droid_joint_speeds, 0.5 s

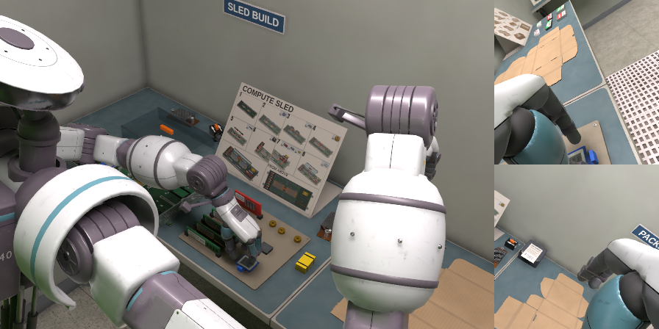R joints 2 81 62 119 90 -103 21, 429 -545 532, 0 0 -100, 100 0 0, 119, tips 21 -14 152, 30 130 154, 6 130 155. L joints 67 27 -75 118 56 -62 2, 470 -154 54, 1 -3 -100, -16 99 -4, 14, tips 22 -33 153, 23 -82 155, 9 -54 93. Torso joints 529. Base. Camera -291 -811 1133, 61 52 -60, 66 -75 2

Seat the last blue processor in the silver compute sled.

[0.00, 0.00, 0.00, 0.00, 0.00, 0.00, 0.00, 0.00, 0.000, 0.000, 0.000, 0.000, 0.000, 0.000, 0.000, 0.000, 0.000, -0.04, 0.00, -0.01, 0.01, -0.04, 0.02, 0.02, 0.89, 0.000, 0.000, 0.000, 0.000, 0.000, 0.000, 0.000, 0.000, 0.000, 0.000, 0.000, 0.000, 0.000]
